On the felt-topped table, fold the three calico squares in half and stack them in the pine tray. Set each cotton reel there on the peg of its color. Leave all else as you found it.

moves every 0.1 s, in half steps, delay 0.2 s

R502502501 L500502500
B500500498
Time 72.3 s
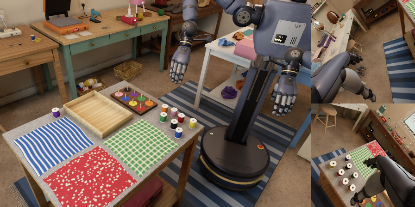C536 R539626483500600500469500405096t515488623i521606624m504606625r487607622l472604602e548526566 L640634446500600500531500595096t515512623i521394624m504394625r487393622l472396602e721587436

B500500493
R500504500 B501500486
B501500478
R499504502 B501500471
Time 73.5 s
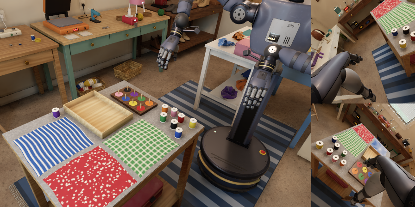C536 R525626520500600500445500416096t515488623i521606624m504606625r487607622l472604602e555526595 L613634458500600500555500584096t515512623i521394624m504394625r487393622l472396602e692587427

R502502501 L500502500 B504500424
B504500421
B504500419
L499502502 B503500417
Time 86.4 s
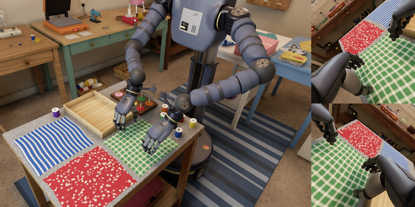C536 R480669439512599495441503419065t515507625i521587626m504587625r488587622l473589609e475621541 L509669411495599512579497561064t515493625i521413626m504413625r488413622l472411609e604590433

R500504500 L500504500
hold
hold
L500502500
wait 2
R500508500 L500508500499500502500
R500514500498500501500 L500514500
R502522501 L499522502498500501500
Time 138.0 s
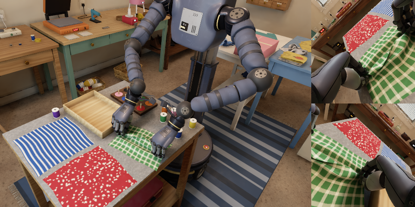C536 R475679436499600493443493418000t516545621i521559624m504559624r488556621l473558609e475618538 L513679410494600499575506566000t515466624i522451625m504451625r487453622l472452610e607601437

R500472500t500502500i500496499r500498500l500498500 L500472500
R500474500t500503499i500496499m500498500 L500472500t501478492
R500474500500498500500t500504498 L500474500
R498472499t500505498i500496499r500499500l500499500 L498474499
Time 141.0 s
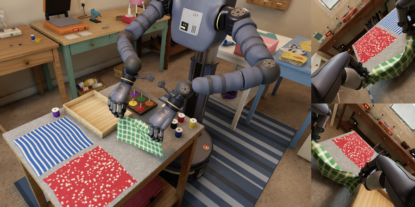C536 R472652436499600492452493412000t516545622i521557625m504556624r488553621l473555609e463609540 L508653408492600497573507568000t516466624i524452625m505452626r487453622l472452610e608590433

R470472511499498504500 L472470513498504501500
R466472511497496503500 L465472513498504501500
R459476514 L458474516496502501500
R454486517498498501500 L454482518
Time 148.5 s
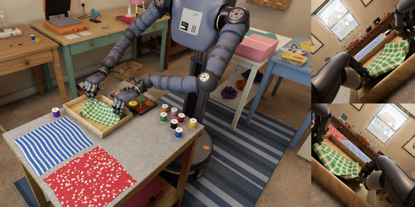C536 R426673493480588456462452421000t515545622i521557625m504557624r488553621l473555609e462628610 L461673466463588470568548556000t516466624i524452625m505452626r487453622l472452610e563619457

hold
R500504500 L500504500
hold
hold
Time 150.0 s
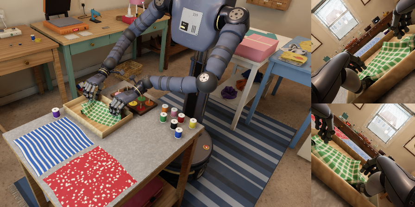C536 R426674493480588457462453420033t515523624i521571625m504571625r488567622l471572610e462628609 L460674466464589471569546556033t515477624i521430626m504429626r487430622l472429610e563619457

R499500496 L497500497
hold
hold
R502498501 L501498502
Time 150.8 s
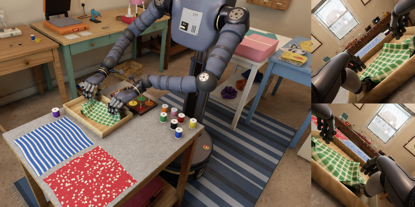C536 R426672492480588457462453420035t515522624i521572625m504572625r488572622l472574609e461627608 L460672466464589471569546556035t515478624i521429626m504428626r487428622l472426609e563619457

R513472514 L513472514
R513468514 L513470514
R513468512 L511468513
R511470513 L511468511
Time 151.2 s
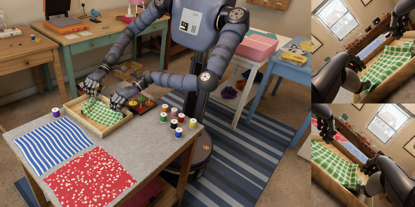C536 R428667494480588457462453420035t515522624i521572625m504572625r488572622l472574609e460625612 L462667468464589471568546556035t515478624i521429626m504428626r487428622l472426609e564617455

R507470514502500499500 L512468509501500498500
R504470516505500497500 L512470508503500497500
R504468516507500496500 L514470508506500493500e503478482
R502470517512500493500 L517470507511500491500e501474480
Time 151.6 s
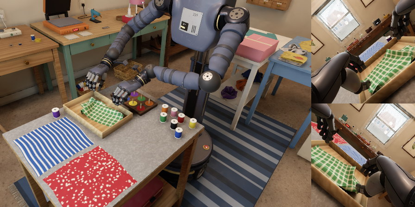C536 R431660497481589458462454420035t515522624i521572625m504572625r488572622l472574609e459622616 L465660471465589471569546557035t515478624i521429626m504428626r487428622l472426609e565616453

R500470516515502492500 L517470505511500489500e501474480
R497470518518502488500 L518472501514498485500
R497470518520500487500 L519470499517498484500
R495474517520500489500 L518474501517500484500
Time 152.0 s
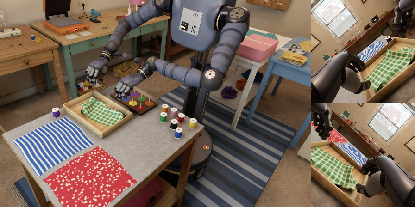C536 R431653502485593467459464416035t515522624i521572625m504572625r488572622l472574609e452612618 L469652473472593478572536560035t515478624i521429626m504428626r487428622l472426609e566611449

R498480514520500489500 L516480500514500485500
R497486510515500492500 L513486497511500489500
R496490507510502494500 L509490498508500494500
R497496505e490482497 L502496499505500497500
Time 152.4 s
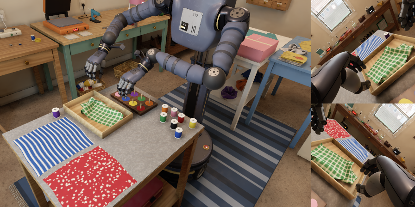C536 R431647505494598480456480412035t515522624i521572625m504572625r488572622l472574609e447606617 L473647473483598489575521563035t515478624i521429626m504428626r487428622l472426609e567607446

R499500502502500499500e494486498 L500500500
hold
hold
hold
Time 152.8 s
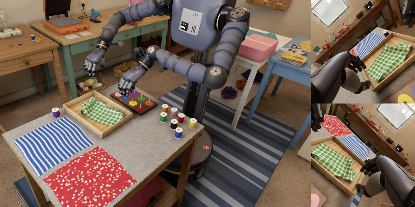C536 R430646507496599484455484412035t515522624i521572625m504572625r488572622l472574609e446604617 L474646473485598492575517564035t515478624i521429626m504428626r487428622l472426609e567606446

hold
L495506497501500498500t500495500i500506500m500506500r500505500l500505500
L488508491
L481512487503502497500i500506500m500506500r500506500l500505500
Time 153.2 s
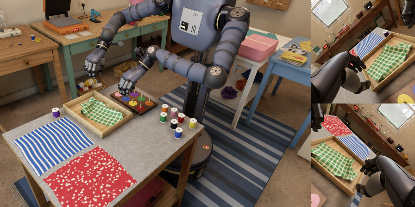C536 R431646506496599484455484412035t515522624i521572625m504572625r488572622l472574609e446604616 L474646473485598492575517564034t515478624i521429626m504429626r487428622l472426609e567606446

L476516481503504495500t500496500i500506500m500506500r500506500l500505500
L471522478503504495500i500506500m500506500r500506500l500505500
L468526475503504495500t500496501i500506500m500506500r500506500l500505500e481488501
L467530477505504495500t500496500i500506499m500506499r500506500l500505500
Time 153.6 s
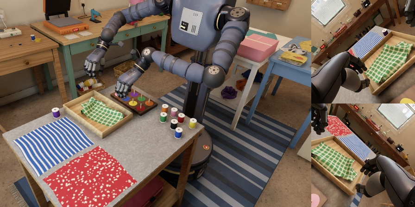C536 R431646506496599484455484412035t515522624i521572625m504572625r488572622l472574609e446604616 L469649469488599494577513563020t515472624i521437626m504437626r487436622l472433609e565606447

L467532477505504495500t500495500i500504500m500504500l500505500
L470534480503504495500t500494500l500504500
L474534481503504495500t500495500m500501500
L480536482503502497500t500498499i500501499
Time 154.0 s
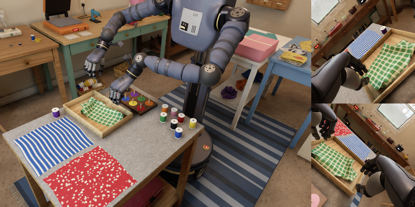C536 R431646506496599484455484412035t515522624i521572625m504572625r488572622l472574609e446604616 L462655465492600498579508561009t515467624i521444626m504444625r487443622l472440609e561605448

L481536485503500497500t500498500
L485540488503500497500
L485542488502500499500i500499500
L487544488502500499500i500499501
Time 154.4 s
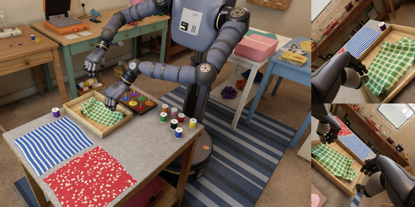C536 R431646506496599484455484412035t515522624i521572625m504572625r488572622l472574609e446604616 L457663461496600501580503560004t515463625i521445625m504444625r487443622l472441609e557607452

L488544491
L491542494501500498500e487502511
L495536495501500498500
L497526497
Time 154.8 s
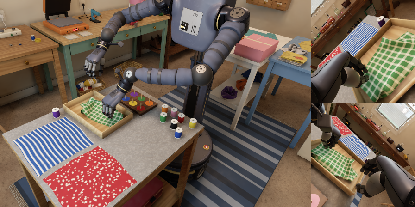C536 R431646506496599484455484412035t515522624i521572625m504572625r488572622l472574609e446604616 L455672459497600502580501560004t516463625i521444626m504444625r487443622l472441609e555609455

L499522498
L498512499500500500500
L500504500
hold
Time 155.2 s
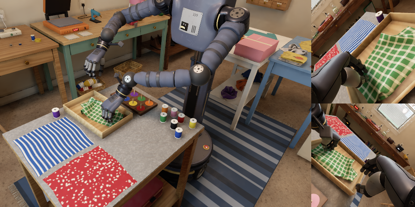C536 R431646506496599484455484412035t515522624i521572625m504572625r488572622l472574609e446604616 L454677458498600502580500560004t516463625i521444626m504444625r487443622l472441609e553611457

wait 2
L500504500
L500506500
L500508500
hold
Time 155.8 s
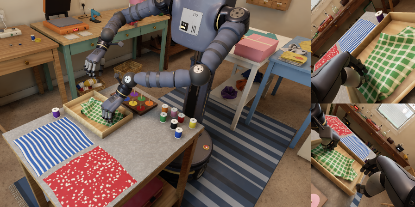C536 R431646506496599484455484412035t515522624i521572625m504572625r488572622l472574609e446604616 L455677458498600502580500560004t516463625i521444626m504444625r487443622l472441609e553611457

L500506500
L498508499
L497508497
L495506495
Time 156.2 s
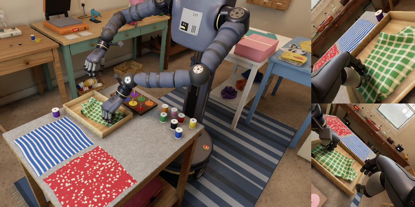C536 R431646506496599484455484412035t515522624i521572625m504572625r488572622l472574609e446604616 L454678458498600502580500560004t516463625i521444626m504444625r487443622l472441609e553611458

L491506494
L488506491
L487504488
L487506486
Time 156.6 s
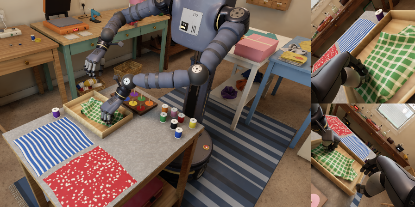C536 R431646506496599484455484412035t515522624i521572625m504572625r488572622l472574609e446604616 L453679457498600502580500560003t515463625i521444626m504445625r487443622l472441609e552611459

R500502500 L485506486t499499500
L485506486
L485506486t499499499m500499500
L485506486
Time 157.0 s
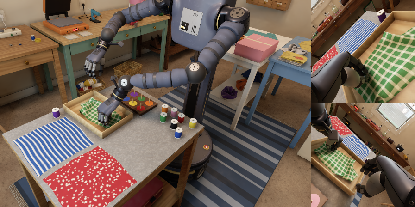C536 R431646507496599484455484412035t515522624i521572625m504572625r488572622l472574609e446604616 L450679455498600502580500560003t515463625i521444626m504445625r487443622l472441609e549610460

L485506486i499499500m500499501
L487506488i499499500
L491508489
L492508492t501500500i500498500m500498501
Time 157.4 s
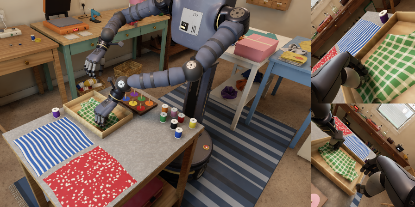C536 R431646507496599484455484412035t515522624i521572625m504572625r488572622l472574609e446604617 L447679452498600502580500560002t514462624i521445625m504445625r487443622l472441609e546609463

Lm500497501
hold
Lm500497502
Lt501498500i501500500m500499501r500506500l501506500
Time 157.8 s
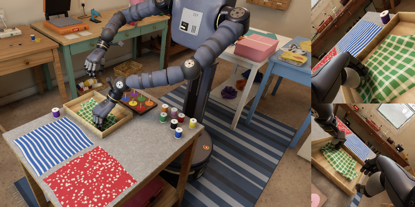C536 R431646507496599484455484412035t515522624i521572625m504572625r488572622l472574609e446604617 L445679451498600502580500560003t515462624i520444625m504445625r487443622l472441609e544609465

Rt500495500i500505500m500505500r500505500l500505500 L501506498t501494498i500502499m500501500
R499502498498498501500t500491500i500509500m500509500r500509500l500509500 L501502498t501491497i500504498m500502499
R495502497497494503500 L501494498i500504499
R493504496497492503500m500504500 L500484500t500496499
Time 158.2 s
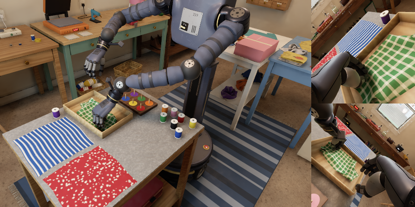C536 R431646507496599484455483412040t515520624i521574625m504575625r488575622l472577609e446604617 L445679451498600502580500560000t516459623i521445624m504446625r487448622l473446609e544609465

R493502494497490505500 L500478500
R495502495497490505500 L500480500t499506502i500498501m500497501r500495500l500496500
L500490500i500498501r500494500l500495500
R500502500500498500500 Ll500495500
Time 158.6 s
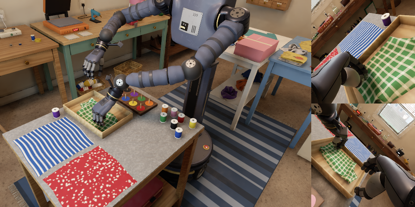C536 R429646505493598481462480410052t515513624i521580625m504580625r488581622l472582609e446604617 L446675451498600502580500560000t515457623i521446625m504447624r487449622l473447609e544608463

Lt500502501
hold
R500502500 L500500500t501506500i500494500m500494500r500494500l500494500
R499502498499496502500 L500494500t500515500i500486500m500486500r500486500l498486500
R497502497497494503500 L500488500t500522500i500478500m500478501r500482500l500480500
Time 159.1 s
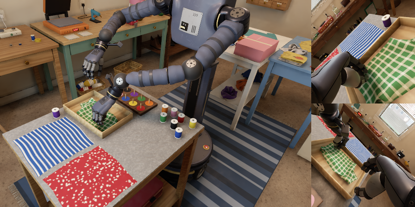C536 R429646505493598481463479409052t515513624i521580625m504580625r488581622l472582609e446603617 L446674451498600502580500560003t515462625i521444625m504444625r487443622l473442609e545607462

R495502497497492505500 L501484502t500524500i500476500m500476501r501480500l500479500
R495502495497488505500 L501478504i500484500m500484500l501487500
R494504492496486507500 L501474502r500490500l501494500
R490504491496484507500 L503470503l501497500
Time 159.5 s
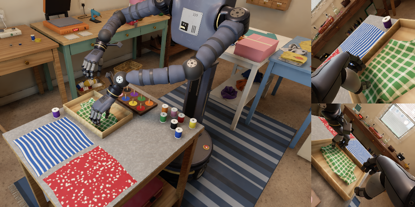C536 R428646505492597479467477408052t515513624i521580625m504580625r488581622l472582609e446603617 L446672451498600502580500560046t515483625i521422626m504422626r487424622l472421610e545607461

R489506489495480509500 L508470502l500497500
R489506487495478511500 L514470502
R490508485494476513500 L522472502
R490510485494476513500 L534472499
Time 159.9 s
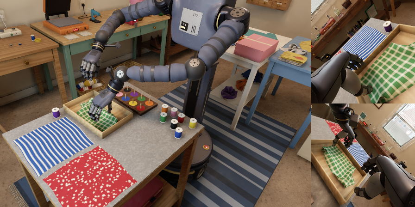C536 R426647502489596474483473405052t515513624i521580625m504580625r488581622l472582609e445601616 L447664452498600502580500560062t515492624i521415626m504415625r487415622l473412609e548604457

R490510485494476513500 L542474497
R490510483494476513500 L547476494e543486462
R491510481496476514500 L550480493e545484463
R491512481496476514500 L550482491
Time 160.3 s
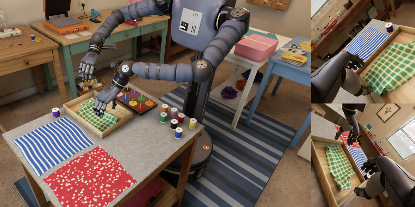C536 R424648499486594469500469405052t515513624i521580625m504580625r488581622l472582609e444600614 L453659451498600502580501560063t515492624i521415626m504415625r487415622l472412609e554604452

R491514479496476514500 L548484492
R493514479496476514500 L546484492
R493514479498476514500 L544486491
R493516479498476516500 L544486489500500500500
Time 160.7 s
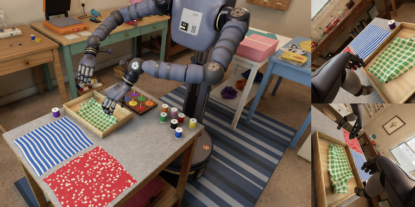C536 R421650495482591464520467408052t515513624i521580625m504580625r488581622l472582609e443602610 L464654450498600502580501560063t515492624i521415626m504415625r487415622l472412609e564602445

R494518478498476516500 L544488489499500502500
R494520478498478516500 L544488489
R496524476498478516500 L546490490499498502500
R496526476500476516500 L546490492498498501500
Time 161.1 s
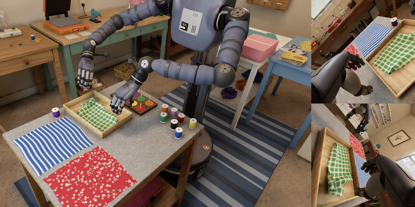C536 R420653489479588458542469415052t515513624i521580625m504580625r488581622l472582609e444608601 L475650447497600502580502560063t515492624i521415626m504415625r487415622l472412609e576601440

R495528474500476516500 L546492490498498501500
R495528474500478516500 L544492489499498504500e547484486
R497530474500480516500 L545494487499500504500
R497528474498482516500 L542494489497500503500
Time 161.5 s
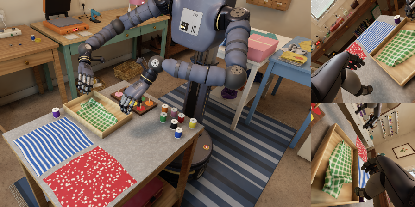C536 R419659484477585454559475423052t515513624i521580625m504580625r488581622l472582609e446612592 L485648445495600500579504561063t515492624i521415626m504415625r487415622l472412609e586600437

R498526477498482514500 L538498490498498501500
R497524481501484513500 L534498490498498501500
R496522484501488511500 L527500493
R499518487500490508500 L522500494499500502500
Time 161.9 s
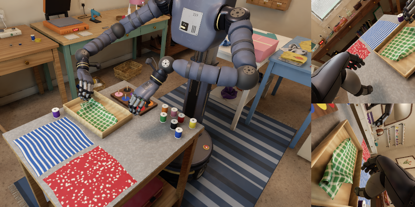C536 R418664478474582449572481433052t515513624i521580625m504580625r488581622l472582609e447614584 L493646442493600498578507562063t515492624i521415626m504415625r487415622l472412609e595598436

R499514489500494508500 L518502495
R500510492500496506500 L513502497499500502500
hold
hold
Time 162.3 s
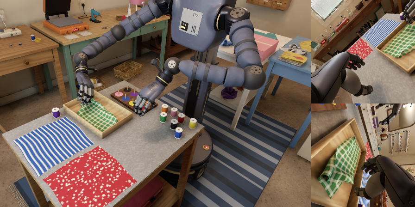C536 R417667476473581448577486437052t515513624i521580625m504580625r488581622l472582609e448615580 L497646441491600498578508562063t515492624i521415626m504415625r487415622l472412609e599598435

hold
L500502500
Rt500503500i500498500m500498500r500498500l500498500
R499504498t500506500i500495500m500495500r500495500l500494500
R497506495502500501500
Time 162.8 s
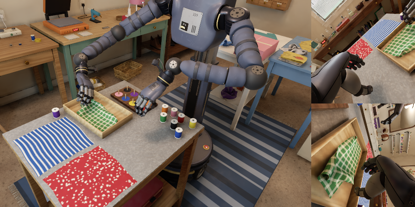C536 R418667475472581448577487438051t515514624i521580625m504580625r488580622l472582609e448615580 L498646441491600498578509562063t515492624i521415626m504415625r487415622l472412609e600598435

R496510491503502503500t500504500i500496500m500495500r500495500l500496500
R495514488503504505500t500499500i500501500m499500500l500498500
R495516488503504505500t500505499i500498500m500499499
R493516488505504503500t500499500i500500501m500500501
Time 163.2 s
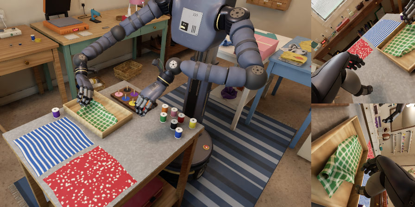C536 R417669474470581450577489437041t515519624i521575625m504575625r488574622l472576609e449615577 L498646441491600498578509562063t515492624i521415626m504415625r487415622l472412609e600598435

R494518490t500507499i500496500m500497500
R496518491501502502500t500499500i500500501m500500501
R495520495t500503500i500498500m500499500
R495520495t500498501
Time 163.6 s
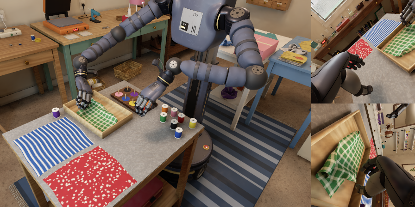C536 R415672472467582453575492435036t515523624i521574625m504573625r488574622l473576609e450615573 L498646440491600498578509562063t515492624i521415626m504415625r487415622l472412609e600598435

R497520495
R497520497
R497518497
R499514498
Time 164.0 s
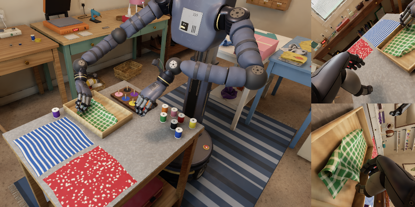C536 R415676471467582453575493435037t515521624i521573625m504573626r488574622l473576609e451616570 L498646441491600498578509562063t515492624i521415626m504415625r487415622l472412609e600598435

R498508499
hold
hold
R500504500501502502500
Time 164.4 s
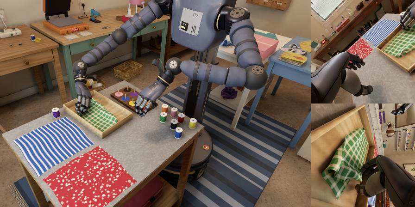C536 R414678470467582453575493435037t515521624i521573625m504573626r488574622l473576609e452616569 L498646441491600498578509562063t515492624i521415626m504415625r487415622l472412609e600598435

R501506498503504503500e490490508
R501506498503504503500
R498504499t500504500i500496500m500495500r500496500l500495500
R500506500t500505500i500495500r500495500
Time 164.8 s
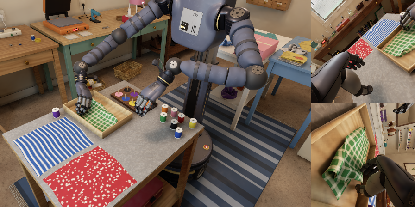C536 R415678470465582454574495433037t515521624i521573625m504573626r488574622l473576609e451616569 L498646441491600498578509562063t515492624i521415626m504415625r487415622l472412609e600598435

R503504497t500505500i500495500m500494500r500495500l500495500
Rt500505500i500495500m500494500r500495500l500495500
R503502495t500504500i500495500m500494500r500495500l500495500
R503502495t500504500i500495500m500494500r500495500l500495500
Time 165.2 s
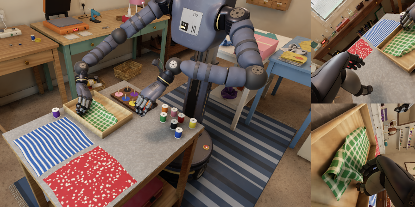C536 R415679470464582455574495433027t515526624i521568625m504567626r488569622l473570609e451616570 L498646441491600498578509562063t515492624i521415626m504415625r487415622l472412609e600598435

R503502497t500504500i500495500m500494500r500495500l500495500
R503502497t500504500i500494500m500494500r500495500l500495500
R503504497t500505500i500494500m500494500r500495500l500495500
R505504495t500505500i500494500m500494500r500495500l500495500
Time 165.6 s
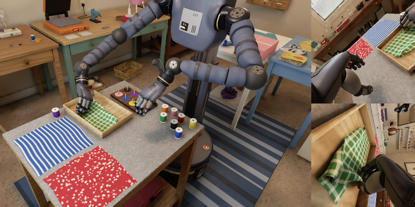C536 R416678469464582455574495433013t515531625i521560626m504559626r488561622l473563609e451616569 L498646441491600498578509562063t515492624i521415626m504415625r487415622l472412609e600598435

R505502497t500505500i500494500m500494500r500495500l500495500
R505502497t500505500i500494500m500494500r500495500l500495500
R503504497t500505500i500494499m500494499r500495500l500495500
R503504495t500506499i500493498m500495499r500495500l500495500
